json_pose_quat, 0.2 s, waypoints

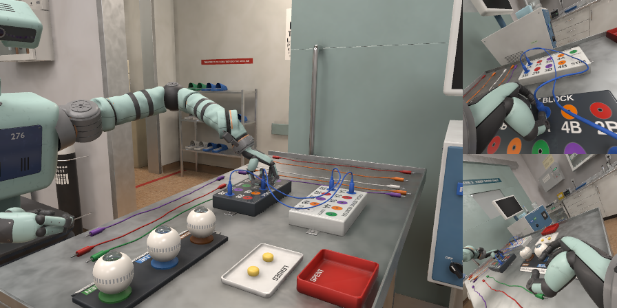R 492 -84 970, -21 95 -21, 98 21 -5, 10, tips 15 23 91, 15 55 91, 5 37 62. L 592 427 898, 17 -31 -94, -84 -54 2, 0, tips 14 -31 90, 15 -50 91, 5 -38 53. Base. Camera 1029 -399 1194, -53 82 -21, 84 54 0
{"right": {"position": [0.492, -0.084, 0.970], "rotation": [0.501, -0.501, -0.594, -0.381], "gripper": 0.010, "thumb": [0.015, 0.023, 0.091], "index": [0.015, 0.055, 0.091], "middle": [0.005, 0.037, 0.062]}, "left": {"position": [0.592, 0.427, 0.898], "rotation": [0.094, 0.863, -0.472, 0.151], "gripper": 0.000, "thumb": [0.014, -0.031, 0.090], "index": [0.015, -0.050, 0.091], "middle": [0.005, -0.038, 0.053]}, "base": [0.000, 0.000, 0.000]}

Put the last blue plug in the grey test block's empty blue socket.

{"right": {"rotation": [0.498, -0.502, -0.596, -0.381], "middle": [0.005, 0.037, 0.061]}, "left": {"position": [0.592, 0.424, 0.895], "rotation": [0.094, 0.863, -0.473, 0.149], "gripper": 0.002, "thumb": [0.014, -0.030, 0.090], "index": [0.015, -0.051, 0.091]}, "base": [0.000, -0.001, 0.000]}
